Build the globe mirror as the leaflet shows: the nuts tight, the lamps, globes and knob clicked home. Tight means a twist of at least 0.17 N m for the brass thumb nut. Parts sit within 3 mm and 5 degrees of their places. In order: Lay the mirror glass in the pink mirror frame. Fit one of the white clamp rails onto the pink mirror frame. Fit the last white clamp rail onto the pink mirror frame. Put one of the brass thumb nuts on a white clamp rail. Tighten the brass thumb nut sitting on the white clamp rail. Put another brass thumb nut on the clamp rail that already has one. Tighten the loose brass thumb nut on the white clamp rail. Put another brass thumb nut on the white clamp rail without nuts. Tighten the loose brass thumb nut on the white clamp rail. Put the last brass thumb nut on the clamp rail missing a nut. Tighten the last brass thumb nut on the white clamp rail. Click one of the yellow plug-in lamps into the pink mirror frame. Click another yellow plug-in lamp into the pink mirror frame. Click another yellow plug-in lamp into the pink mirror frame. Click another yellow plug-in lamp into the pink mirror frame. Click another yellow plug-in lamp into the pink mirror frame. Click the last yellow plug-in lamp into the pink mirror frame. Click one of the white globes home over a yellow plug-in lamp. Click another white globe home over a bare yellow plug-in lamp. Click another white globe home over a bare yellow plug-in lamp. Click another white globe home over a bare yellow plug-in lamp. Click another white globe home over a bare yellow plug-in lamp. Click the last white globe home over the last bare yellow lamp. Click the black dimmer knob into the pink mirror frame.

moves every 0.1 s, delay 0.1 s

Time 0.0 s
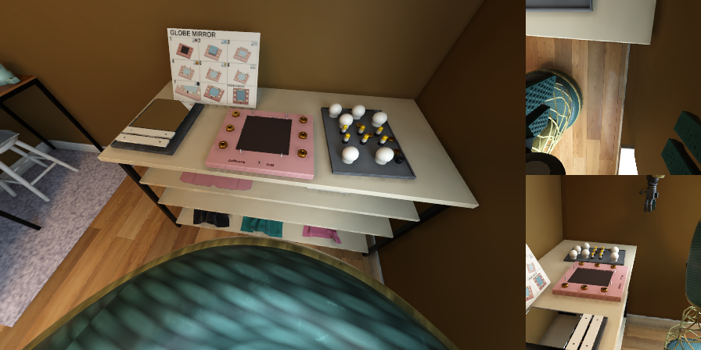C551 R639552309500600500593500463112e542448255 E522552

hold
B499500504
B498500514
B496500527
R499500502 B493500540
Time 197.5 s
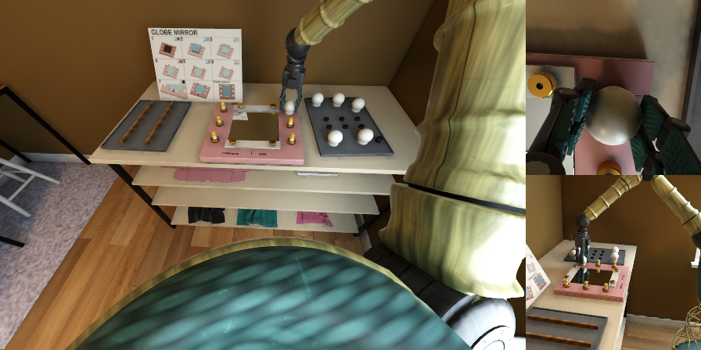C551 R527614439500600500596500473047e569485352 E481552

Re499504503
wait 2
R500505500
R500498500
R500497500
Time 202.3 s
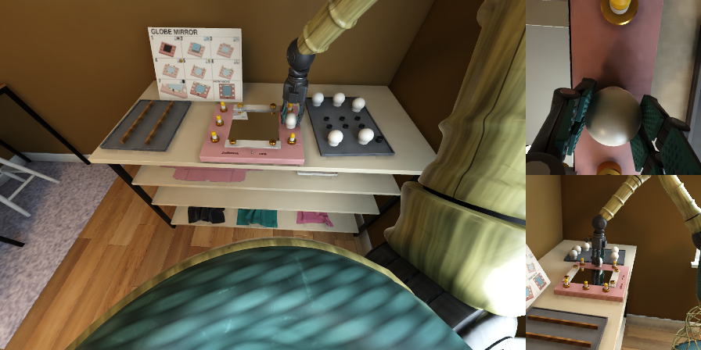C551 R526613413500600500596500473047e571473338 E481552

hold
hold
R500486499
R500471499e508489484
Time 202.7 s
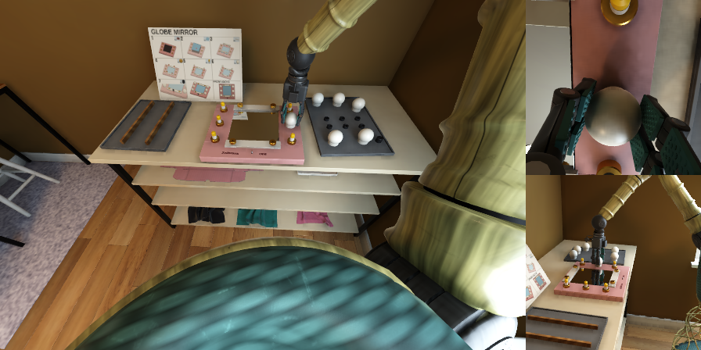C551 R526611413500600500596500473047e571472336 E481552

R500457494e511485476
R500456487e511482470
R501473472e509482469
R502496459e506484473
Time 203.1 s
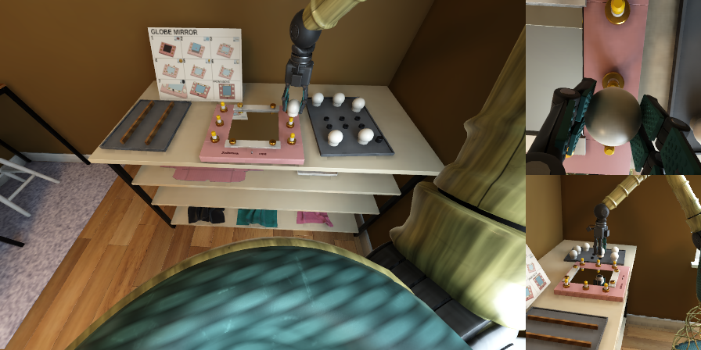C551 R526596409500600500596500473047e575466328 E481552

R502512463e502490484
R501518476e498497496
R500513489e498500501
Re500501501
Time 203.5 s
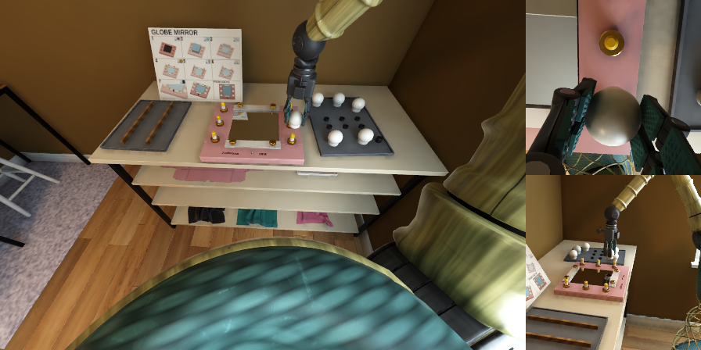C551 R527601395500600500596500473047e575462320 E481552

hold
R500500500
hold
hold
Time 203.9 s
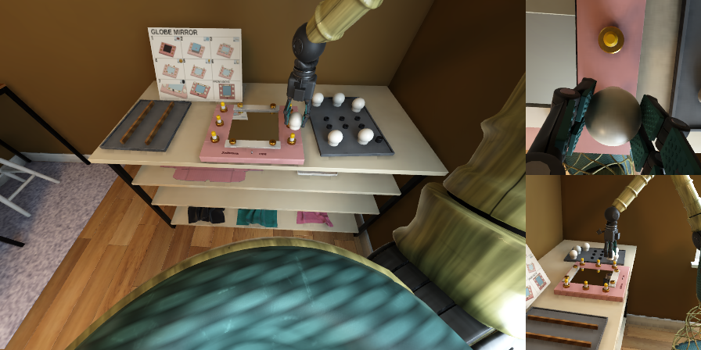C551 R527601395500600500596500473047e576462320 E481552

hold
R500500500
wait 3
R497502489
R494503480
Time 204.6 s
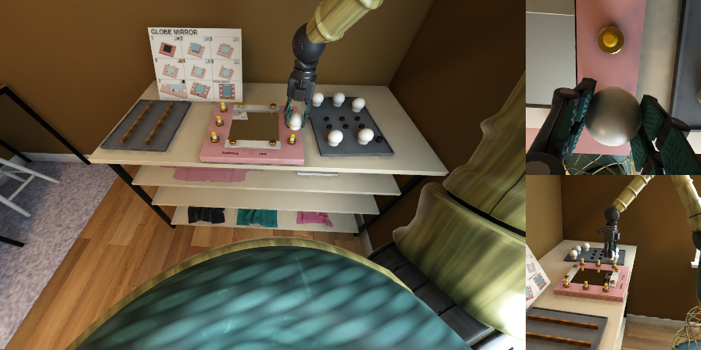C551 R527602393500600500596500473047e575462320 E481552

R494502481
R496501488
R499504496
R500505499
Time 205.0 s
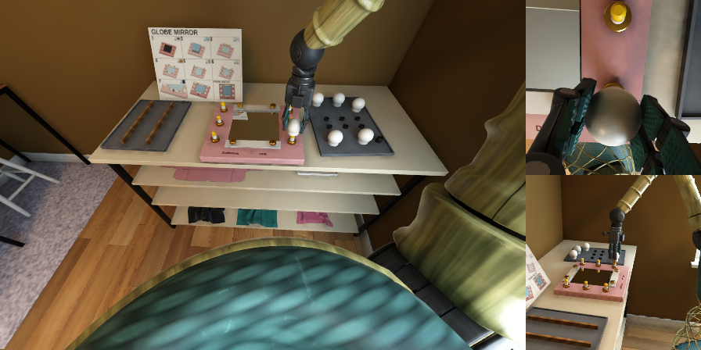C551 R525603388500600500596500473047e573460317 E481552

R499506500
R499509500
R500515500
R500520500e495506513
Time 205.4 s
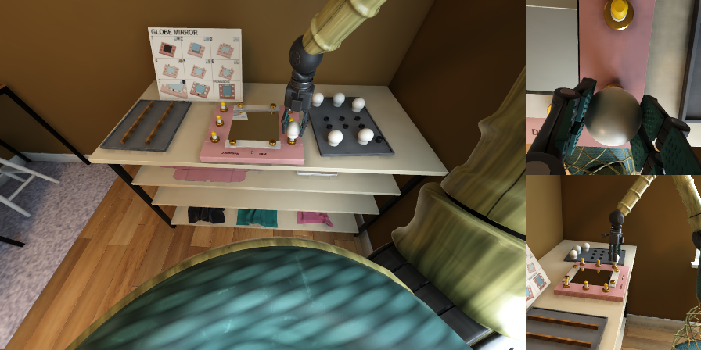C551 R525606388500600500596500473047e572461319 E481552

R500521500e495507514
R500520500e494506513
R500516500e494505511
R500513500e495504509
